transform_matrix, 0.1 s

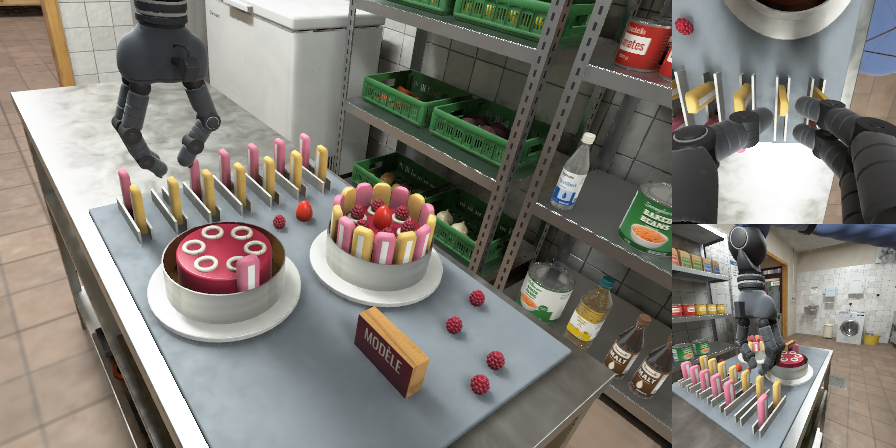R 623 157 124, -5 1 -100, -99 11 5, 20, tips 0 -22 176, 15 20 178, -15 20 178. Base. Camera 370 -438 434, 59 59 -55, 74 -66 9
matrix: -0.107 -0.993 -0.048 0.623 -0.994 0.106 0.006 0.157 -0.001 0.049 -0.999 0.124; gripper: 0.020; thumb: 0.000 -0.022 0.176; index: 0.015 0.020 0.178; middle: -0.015 0.020 0.178
base: 0.000 0.000 0.000

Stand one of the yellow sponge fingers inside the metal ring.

matrix: -0.098 -0.994 -0.049 0.623 -0.995 0.098 0.006 0.155 -0.002 0.049 -0.999 0.112; middle: -0.015 0.021 0.178
